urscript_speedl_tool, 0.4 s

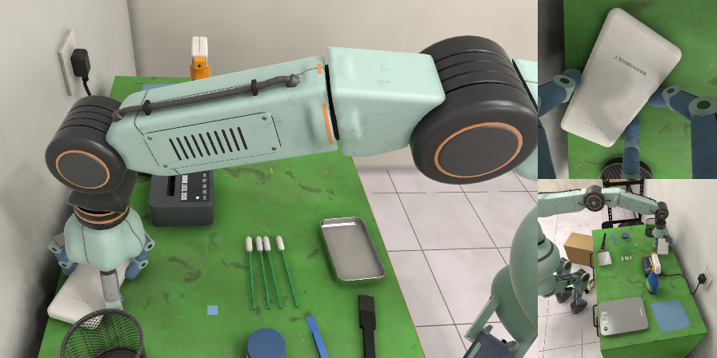R -172 540 356, -10 99 4, 97 11 -22, 61, tips 0 -58 146, 21 19 144, -22 19 143. Camera 554, 6 68 73, 100 -9 0

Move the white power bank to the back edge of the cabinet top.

speedl(in_tool([0.001, -0.004, -0.004, 0.00, 0.00, 0.00]), a=5)
rq_move(138)
set_thumb([0.000, -0.093, 0.014])
set_index([0.027, 0.060, 0.020])
set_middle([-0.026, 0.052, 0.016])
